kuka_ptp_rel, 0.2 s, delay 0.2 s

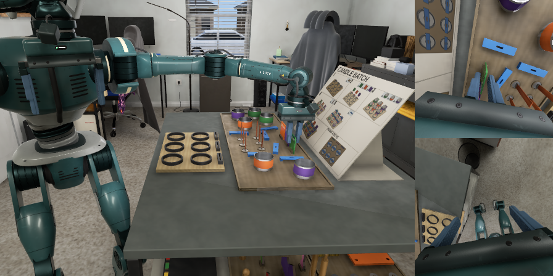R joints 120 13 -92 85 -61 97 -106, 416 1 275, 0 0 -100, 0 -100 0, 110. L joints 87 73 -91 48 -88 87 -55, 421 664 53, 0 0 -100, -50 -87 0, 17. Torso joints 368. Base. Camera 1030 -64 430, -78 49 -38, 53 85 0

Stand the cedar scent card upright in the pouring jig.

L: PTP_REL {A1 0.01, A2 -0.14, A3 0.00, A4 -0.18, A5 -0.01, A6 0.03, A7 -0.05}
L: GRIP(0.4)
